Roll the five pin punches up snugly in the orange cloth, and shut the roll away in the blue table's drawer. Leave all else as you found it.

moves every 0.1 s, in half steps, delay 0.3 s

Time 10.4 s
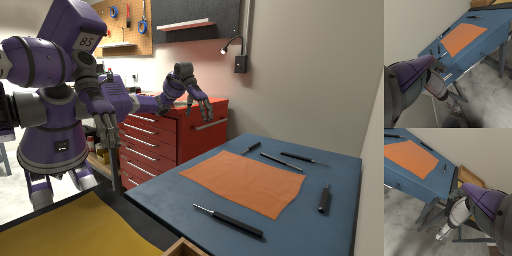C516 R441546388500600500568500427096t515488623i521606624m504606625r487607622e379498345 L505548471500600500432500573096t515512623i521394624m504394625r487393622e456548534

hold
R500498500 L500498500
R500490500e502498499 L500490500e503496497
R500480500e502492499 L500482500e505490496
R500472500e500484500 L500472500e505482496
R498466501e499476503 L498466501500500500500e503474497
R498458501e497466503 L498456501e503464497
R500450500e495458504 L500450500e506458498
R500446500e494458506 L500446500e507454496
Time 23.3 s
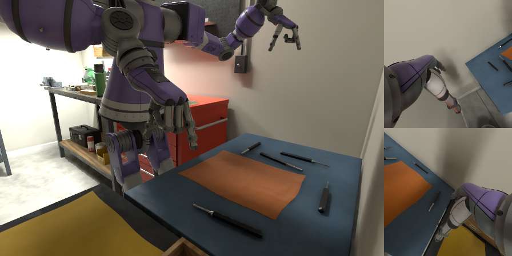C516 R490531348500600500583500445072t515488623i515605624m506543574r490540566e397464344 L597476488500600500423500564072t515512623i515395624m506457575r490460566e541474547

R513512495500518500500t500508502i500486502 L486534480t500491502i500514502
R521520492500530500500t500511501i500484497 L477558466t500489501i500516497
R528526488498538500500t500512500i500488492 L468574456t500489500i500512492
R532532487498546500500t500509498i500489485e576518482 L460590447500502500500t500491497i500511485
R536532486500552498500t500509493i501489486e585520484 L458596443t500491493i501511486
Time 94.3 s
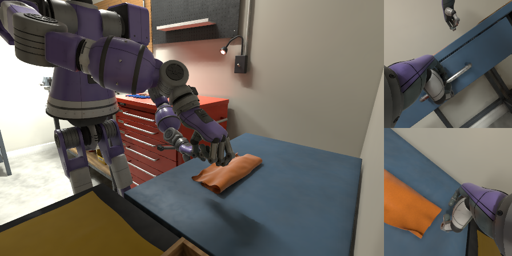C516 R512553364500600500581500441016t518526606i517568607m506544574r490540566e419484371 L508593428539578450452563561001t518466606i519445608m506456570r490460562e455529524

hold
L493500506m500500497r500499498
L483500514
L469500525t500491495i502512492m500499498r500499499
L457500536i503512492
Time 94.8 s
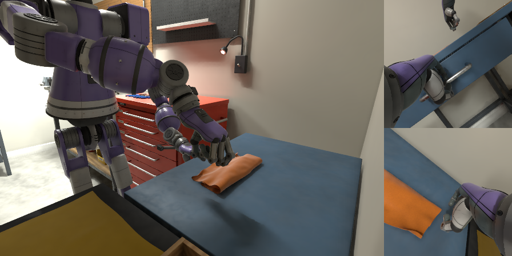C516 R512553364500600500581500441016t518526606i517568607m506544574r490540566e419484371 L508593428539578450452563561001t518466606i519445609m506456566r490459558e455529524

L446500544m500499499r500499499
L437500550e464488549
L431500558
L424500564
L422500566
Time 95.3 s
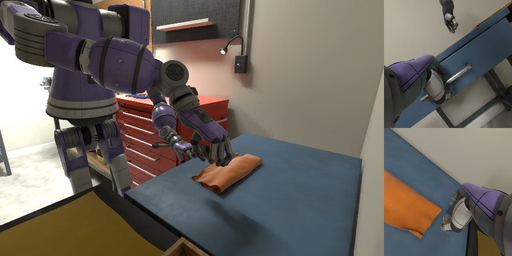C516 R512553364500600500581500441016t518526606i517568607m506544574r490540566e419484371 L500593434539578450452563561001t518466606i518445609m506455563r490457556e451528531

L420500566
L427500561
L438500552e473478535
L448500544
L459500536
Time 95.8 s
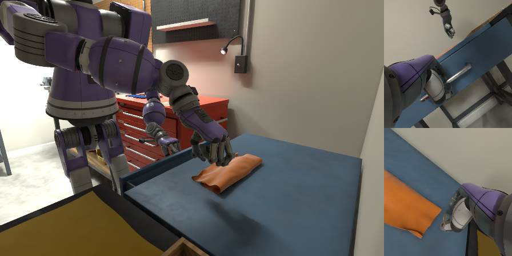C516 R512553364500600500581500441016t518526606i517568607m506544574r490540566e419484371 L481593450539578450452563561001t518466606i518445609m507455563r490457556e443522544

L469500527
L480500519
L490500510
L495500505
hold
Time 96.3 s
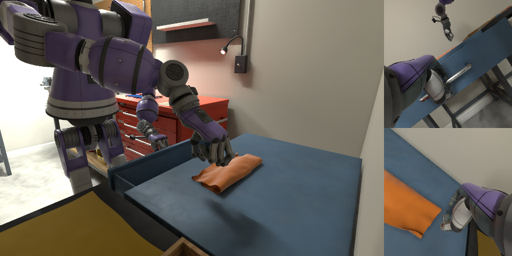C516 R512553364500600500581500441016t518526606i517568607m506544574r490540566e419484371 L469593460539578450452563561001t518466606i519445609m507455563r490457556e438518551

hold
Lt500495497i501507495
Lt500499499i500501499
Lt500501500i500499500
Lt500502500i500499500
Lt500503500i500499499
Lt500503500i500498499
Lt500507501i499491499m500501503r500501503
Lt499508501i499489499m500501506r500502506
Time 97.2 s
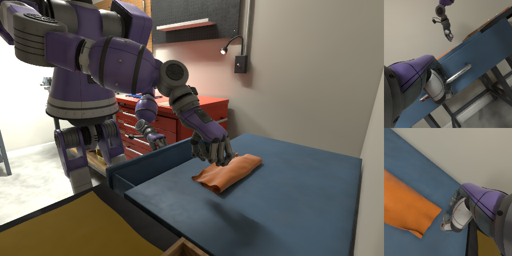C516 R512553364500600500581500441016t518526606i517568607m506544574r490540566e419484371 L467593462539578450452563561003t518467607i518442609m506455563r490457556e437517551

Lt499504500i499492500r500503507
Lt499500499m500500506r500501506
L498496502m500500506r500500504
L493486508r500500503
L490476512
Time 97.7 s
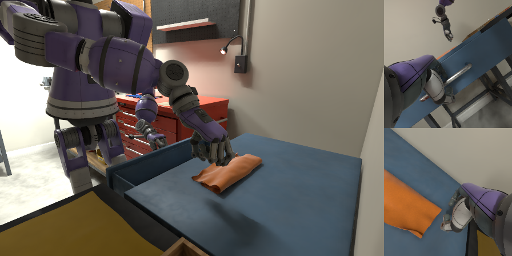C516 R512553364500600500581500441016t518526606i517568607m506544574r490540566e419484371 L468593462539578450452563561017t517476607i517432608m506456568r490459561e437517551

L490470512
L497456507i500501500
L504432499
L514414491502498502500
L535404480505498503500e495462532
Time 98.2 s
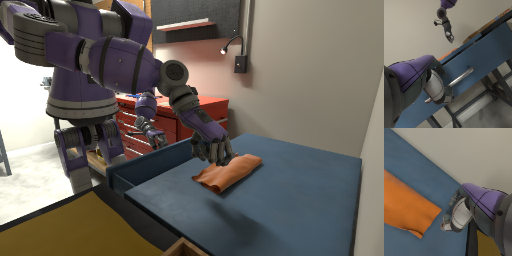C516 R512553364500600500581500441016t518526606i517568607m506544574r490540566e419484371 L466589464539578450452563561016t517475606i517431608m506456574r490460566e437514555

L553408470508498507500e487478517
L568430463510498508500e498498502
L573452460510496508500
L582462454513496512500
L595460449515496513500
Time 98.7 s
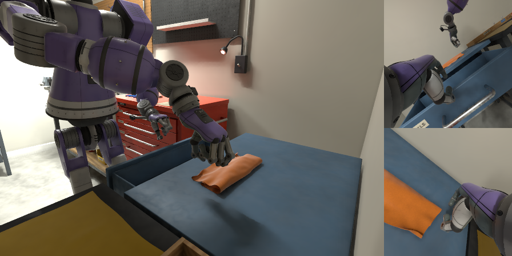C516 R512553364500600500581500441016t518526606i517568607m506544574r490540566e419485371 L472568461537581454450559563015t517474606i517432608m506456574r490460566e436505562

L603462445520496516500
L608466442522494518500
L611472435522494518500
L611482429520496518500
L612492421518498519500
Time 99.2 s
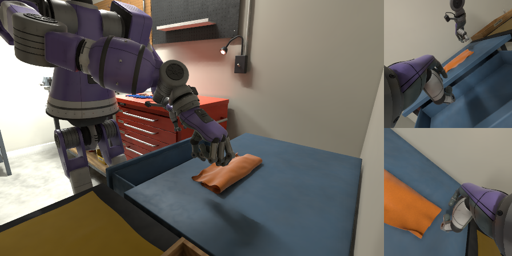C516 R512553364500600500581500441016t518526606i517568607m506544574r490540566e419484371 L494557448530589465442546568015t517474606i517432608m506456574r490460566e460506554

L607502417518498519500e572506388
L606508414518498517500e564504378
L606512414516498517500e553500368
R503506503 L602516414516498517500e542494364
R511518514 L590512423513498514500e530484367
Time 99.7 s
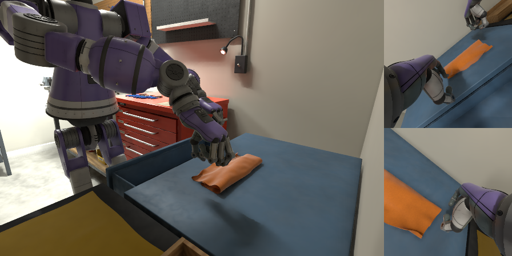C516 R512553364500600500581500441016t518526606i517568607m506544574r490540566e419484371 L522555431516597483434523572015t517474606i517432608m506456574r490460566e485506530

R517530523 L576512434513498512500e521480379
R520528524 L555508453508498509500e511480408
R514526519 L533508472505498505500
R510508508 L514502489
hold
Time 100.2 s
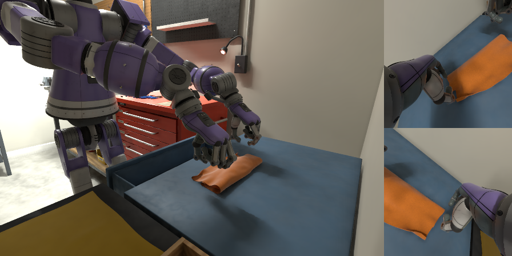C516 R514556366500600500581500441016t518526606i517568607m506544574r490540566e421486374 L546558411502600497432503573015t517474606i517432608m506456574r490460566e495503497

hold
hold
R500500500
hold
L502502500
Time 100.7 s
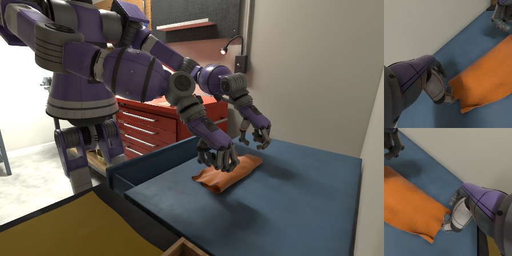C516 R516559368500600500581500441016t518526606i517568607m506544574r490540566e424488378 L550559408500600500431500573015t517474606i517432608m506456574r490460566e495501489

hold
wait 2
R502514498 L502514498
R505530493 L503530495
R506544490 L503544493
R508542488 L502542491
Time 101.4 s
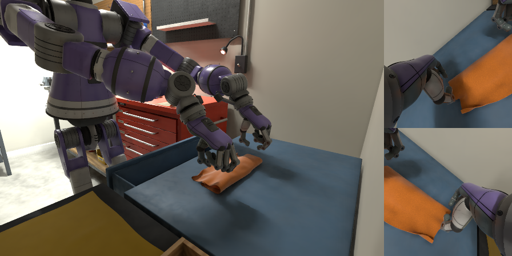C516 R516559368500600500581500441016t518526606i517568607m506544574r490540566e424488378 L550559407500600500431500572015t517474606i517432608m506456574r490460566e495501489

R505536493 L501536496
R502528498 L500528498
R500522500 L502524500
R500520500 L500520500
R500512500 L500512500
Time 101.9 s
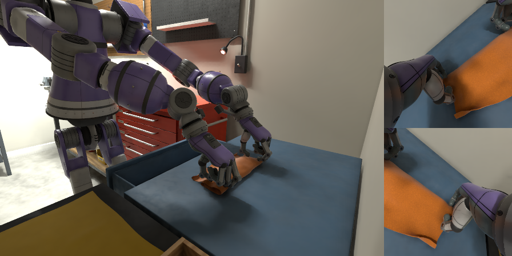C516 R517569366500600500581500441016t518526606i517568607m506544574r490540566e427492386 L551569406500600500431500573015t517474606i517432608m506456574r490460566e493503484

Li500499500
hold
hold
Rt500502501i500498500 Lt500498501i500502501
R502504498t500504501i500495500 Lt500496501i500504501
R502506498 L500508502
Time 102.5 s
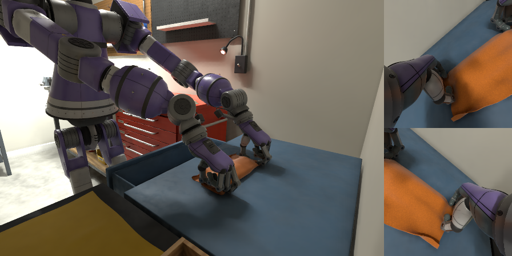C516 R517572366500600500581500441015t517526606i517568607m506544574r490540566e429494390 L551572406500600499431501573015t517474606i517432607m506456574r490460566e492504482

Ri500495500 Lt500496500i500504501
Rt500502500i501495500 Li500504501
Rt500502501 Li500504501
R500508498t500503501i500495500 Lt500498500i500504500
Rt500503501i500496500 Lt501497500i500499500
R500506498t500498501i500496501
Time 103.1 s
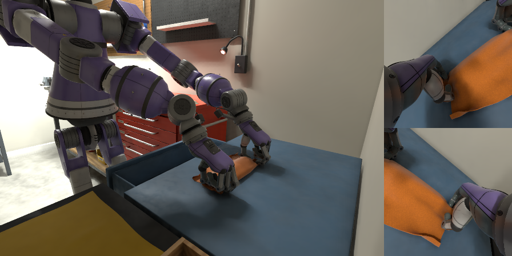C516 R517572366500600500581500441009t517530606i518562607m506543574r490540566e429494390 L551571406500600499431501573008t517470606i518437607m507456574r490460566e492504481

R500506498i500496500 Lt500497501
Ri500495500 L500508502t500497500
Ri501495500
Lt500497500
R498508500i501496500 Lt500498501
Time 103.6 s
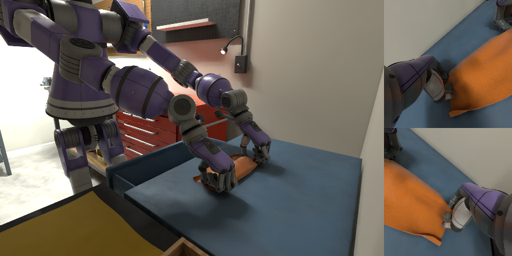C516 R517572366500600500581500441004t517531605i519556607m506543574r490540566e429494390 L551572406500600499431501573004t518466606i518438607m507456574r490460566e492504481

Ri500496499 L500508502t500498501
Ri500498500
Rt500503500i500497498m500500499r500500499 Lt500500501i500499501
Rt501508498i502493496m500500497r500500497 Lt500499499i500503500r500500499
Rt501511496i502490493 Lt501495497i501507498m500500497r500500497
R500508498t501510497i501489494m500500497r500500497 Lt501491495i502510496
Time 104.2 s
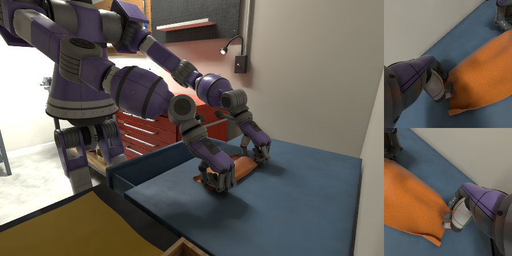C516 R517572366500600500581500441003t517530605i519552607m506543574r490540566e429494390 L551572406500600499431501573002t518464606i518438606m507456574r490460566e492504482

Rt501509497m500500497r500500497 Lt501491496m500500497r500500497
Rm500500497 Li501507498m500500497r500500497
Ri502488493m500500497r500500497 Lm500500497
Rt501509496m500500497 Lt501493497i501507498m500500497r500500497
R497510497m500500497r500501497 Lt501492496i501508497m500500497r500499497
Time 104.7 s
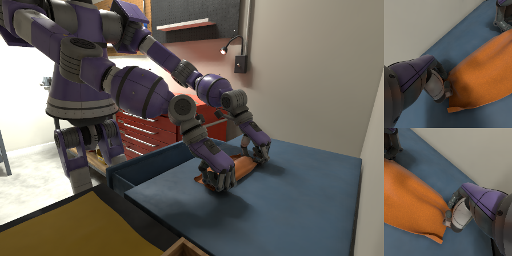C516 R517572367500600500581500441000t517535605i520551607m506544570r490540562e429494391 L551572406500600499431501572000t518461604i519442605m507456571r490460563e492504481

R497508497m500500497 L500506502m500500497
R497494497m500500497r500501498 L500494502m500500497r500499498
R499478494m500501498r500501498 L502478502504500501500t501491496m500500497r500499498
R501460496498502500500t502510495 L502460500i502508496m500499498
R502446500i503487492m500501499r500501499 L500446498i502508496r500499499
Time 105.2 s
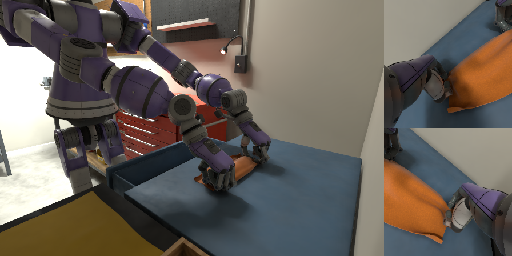C516 R517572367500600500581500441000t517535605i519551607m506544565r490541558e429494390 L551572406500600499431501573000t518460604i519442606m507456566r490459558e492504482

R500438502 L498438498t501492496r500499499
R500436502 L498436498t501492496i501509496
R500442502i503487491 L500442498500500500500
R500458500t502511495 L500458500t501491495i500509495
R500478500 L500476500t501490495i500510495
